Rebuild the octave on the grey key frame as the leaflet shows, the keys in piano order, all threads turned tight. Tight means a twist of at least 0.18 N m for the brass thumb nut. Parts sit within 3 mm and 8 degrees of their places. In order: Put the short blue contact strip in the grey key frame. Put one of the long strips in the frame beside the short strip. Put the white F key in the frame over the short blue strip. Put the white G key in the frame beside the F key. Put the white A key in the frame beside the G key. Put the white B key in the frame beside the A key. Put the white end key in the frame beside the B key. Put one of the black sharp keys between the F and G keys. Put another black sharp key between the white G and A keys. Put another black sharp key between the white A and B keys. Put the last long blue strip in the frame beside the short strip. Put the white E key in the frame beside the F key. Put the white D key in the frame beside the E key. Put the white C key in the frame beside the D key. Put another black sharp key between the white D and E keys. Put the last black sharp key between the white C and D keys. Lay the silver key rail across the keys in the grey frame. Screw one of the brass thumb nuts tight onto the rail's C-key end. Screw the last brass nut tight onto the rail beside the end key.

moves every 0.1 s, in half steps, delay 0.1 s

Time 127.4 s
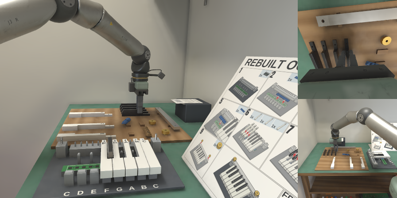C512 R495560464501600499522499402011e443470397

hold
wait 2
R500468500
R499438491502498501500
R495426459500492500500
R495434424500484500500
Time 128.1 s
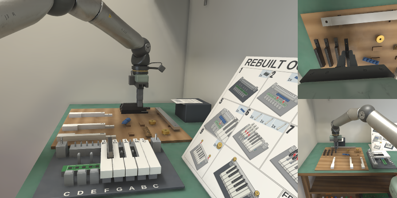C512 R495551463501600500523500403010e442466396

R493458397499464502500
R493488382497444501500
R492500378497434501500e500430416
R491500377499428502500
R491500375500426500500
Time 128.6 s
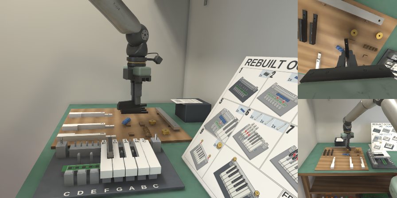C512 R493544433501600500564500423010e439444376

R491500377498424499500
R491498377497424501500
R492500378497426501500
R492500378499428502500
R492500380499432502500
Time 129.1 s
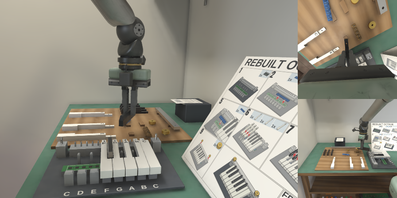C512 R490544398501600500599499485010e437431353

R491502386500446500500
R491506397498466499500
R495522433498484499500
R499536471
R499526493
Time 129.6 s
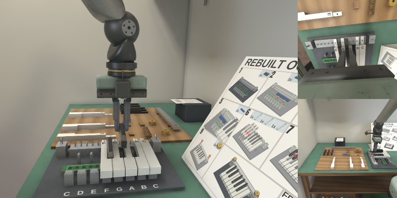C512 R488549373500600500598500521010e433426340

R501508498500500500500
R500500500
hold
hold
hold
hold
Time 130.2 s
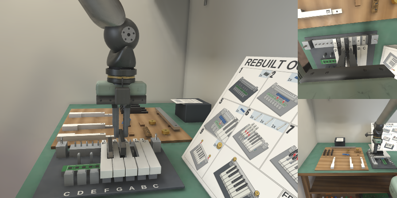C512 R488550372500600500598500521010e434426340

hold
R502504501501500498500
R502512501
R500516500
R501518498
R499516497
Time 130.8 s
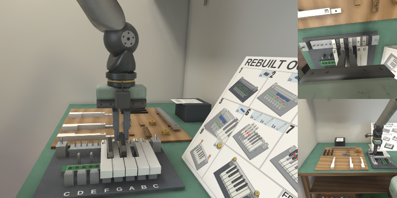C512 R489553372501600501598499521010e436427341

R500510500
hold
hold
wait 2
R500500500498500499510
R500500500498500499505
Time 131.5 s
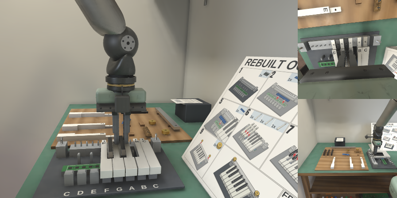C512 R489554372501600500598499521011e436427342

R500500500500500500500
hold
hold
hold
R500480500
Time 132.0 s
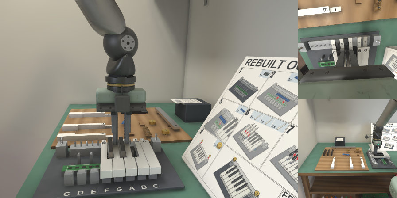C512 R489554372502600500598499521015e436427342

R501462507
R501468544500506500500
R504484584500516500508
R506496606500532500500
R504498610502546501500e523524553
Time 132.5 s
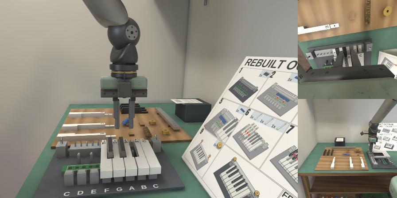C512 R489548385502600500599498512023e434427344

R505500613502556501500e521528559
R506500615500562500500e515532567
R504502616500562500500
R505502613502562501500
R505500613502564501500
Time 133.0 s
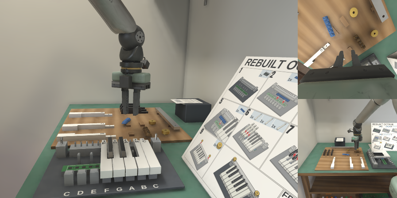C512 R491548420501600499588499452023e439438366

R504500614503564499500
R504500614501564498500
R506500615500564500500
R506502615502560501500
R505502613503556499500
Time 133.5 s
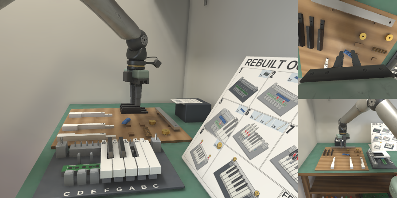C512 R492548449500600499549499413023e440450383

R506502611501542498500
R506508604500528500500
R505526567502514501500
R501538529
R501524507
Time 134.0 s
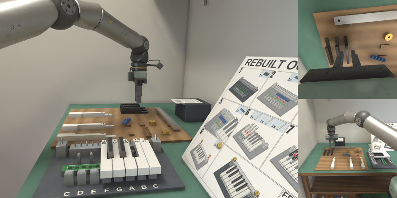C512 R493552473500600499522499402023e442474400

hold
hold
hold
hold
R500514500
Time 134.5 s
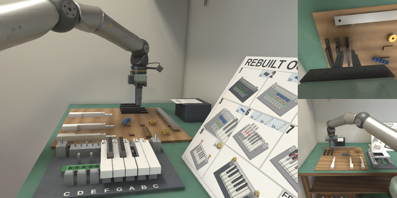C512 R493554473500600500522500402023e442476401

R501528498
R501532498
R500526500
R500514500
R500504500
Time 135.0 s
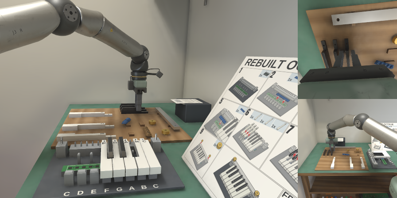C512 R493560473500600500522500402023e443478402

hold
R500500500500500500476
hold
hold
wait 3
R500470500
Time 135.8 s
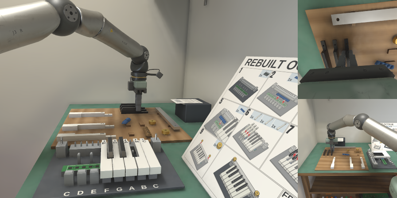C512 R493560473500600500522500403010e443478402

R500440494
R500428463500496500500
R502434432500490500500
R502456406500472500500
R502486390498456499500
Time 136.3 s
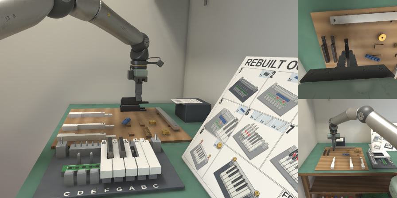C512 R493545463500600501529501404010e440459392

R501500383498444499500
R502498382499436502500
R502498382499434502500
R503500384497434501500
R503500384498434499500e504456422
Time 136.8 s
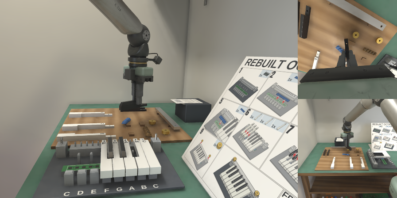C512 R494545434500600501572500431010e440443375

R503500384500434500500
R502500382499434502500
R501500383497436501500
R503500384498438499500
R503500384500442500500
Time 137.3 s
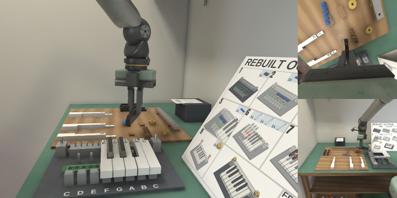C512 R494545401500600500599500487010e439432354

R502502390499458502500
R501508405497476501500
R500522442498488499500
R502534475
R503526493500500500500
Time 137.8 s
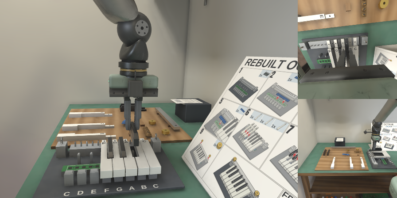C512 R495547375500600500598500521010e437428341

R501508498
hold
hold
hold
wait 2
R500502500501500498500
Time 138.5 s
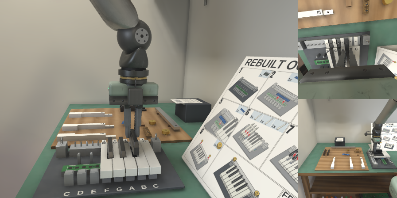C512 R495550374500600500598500521010e439429341

R499504502502500496500
R497510501
R500514500
R500516500
R500514500
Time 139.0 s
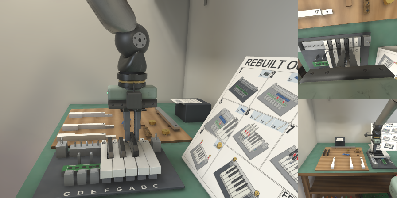C512 R495553374502600501598498521010e440429342

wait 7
R499500502
hold
hold
R499500502500500500510
R499500502500500500505
hold
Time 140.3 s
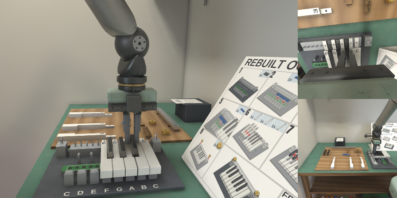C512 R495554374502600500598498521010e440429343

hold
hold
hold
hold
hold
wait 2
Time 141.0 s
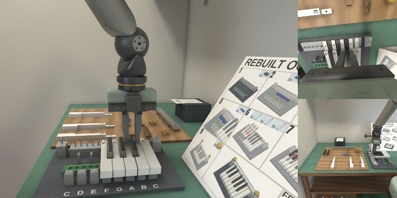C512 R495554374502600500598498521015e440429343

R500478500
R498460510500500500515
R492468546500504500500
R487486588497510501500
R483498608495516502500
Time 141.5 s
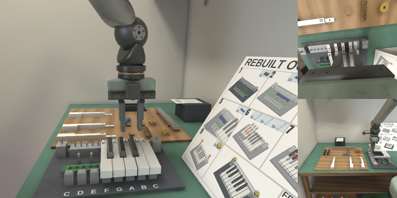C512 R493548384502600500598498517030e437429346

R481500613496520500500
R480500615497522501500e514526560
R480500615497524503500e513530562
R483500614496524500500e511536567
R480502615496522500500
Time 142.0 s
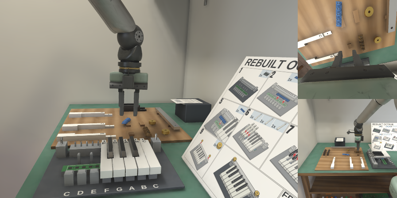C512 R489548413500600495600500498030e440434360

R481508613497518501500
R483516603498512499500
R488532564498506499500
R496542524
R503528503
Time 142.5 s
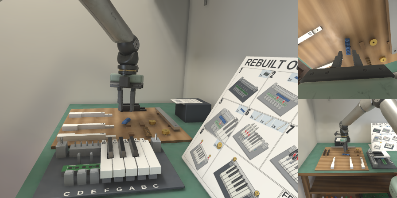C512 R484553438499600492599500486030e441446378

R500510500
hold
hold
hold
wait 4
R503514499
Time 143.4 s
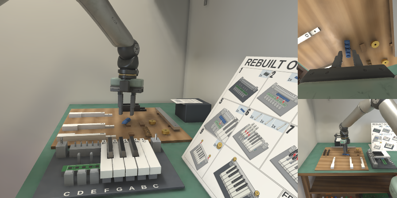C512 R484555438499600493599500486030e442448379

R503528499
R502530501
R500524500
R500514500
hold
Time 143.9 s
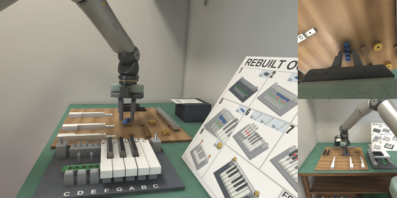C512 R485562438499600492599500486030e444451381

hold
R500500500502502501482
hold
R500500500500500500500
hold
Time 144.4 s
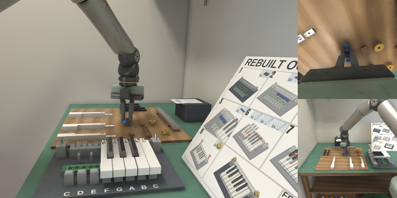C512 R485562438499600493599500485015e444451381

hold
hold
R499468497
R498436488
R492428456501508498500
R487442421501518498500
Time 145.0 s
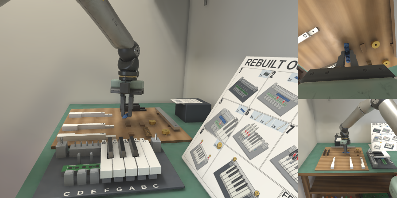C512 R484553435499600493599500484014e440444375

R485464396501534498500
R482488382501550498500
R482500378503560497500
R480500377503564497500
R479500379503564499500
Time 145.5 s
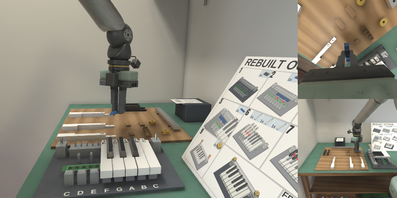C512 R480547408500600496587498450014e431431360

R481500379503564499500
R482500378503564499500
R481500379503560499500
R481502379501554498500
R482506386500544500500
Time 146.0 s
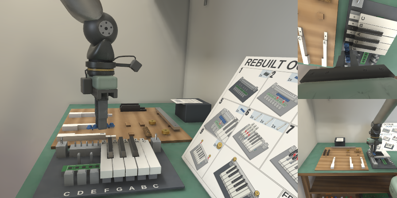C512 R474547371500600500537500407014e419421340

R486524414500526500500
R492542447
R497552475
R499548491500500500500
R498528499
